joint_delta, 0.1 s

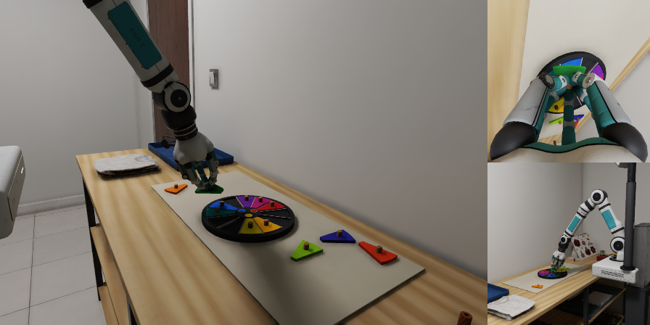R joints -8 20 125 3 13 36, 569 77 102, 37 6 -93, 81 -51 29, 8, tips 0 -11 146, 11 -4 147, 8 10 147, -7 10 147, -11 -3 147. Torso joints 680. Base. Camera 244 -625 386, 52 81 -28, 85 -53 3

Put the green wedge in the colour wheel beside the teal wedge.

R525511478480545316492t500505497i492503495m495493495r505493495l509504495 B500500500
